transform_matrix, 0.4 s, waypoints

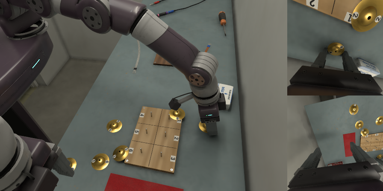R 401 -255 209, 0 0 -100, -1 100 0, 94. L 671 91 15, 24 4 -97, -15 99 0, 50. Camera 604 -309 555, -23 65 -73, 97 24 -9
right matrix: -1.000 -0.008 0.004 0.401 -0.008 1.000 -0.001 -0.255 -0.004 -0.001 -1.000 0.209; gripper: 0.094
left matrix: -0.959 -0.150 0.239 0.671 -0.146 0.989 0.036 0.091 -0.241 0.000 -0.970 0.015; gripper: 0.050

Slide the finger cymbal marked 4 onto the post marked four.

right matrix: -1.000 0.000 -0.002 0.401 0.000 1.000 -0.001 -0.255 0.002 -0.001 -1.000 0.209
left matrix: -0.961 -0.148 0.235 0.671 -0.143 0.989 0.038 0.091 -0.238 0.003 -0.971 0.025; gripper: 0.044
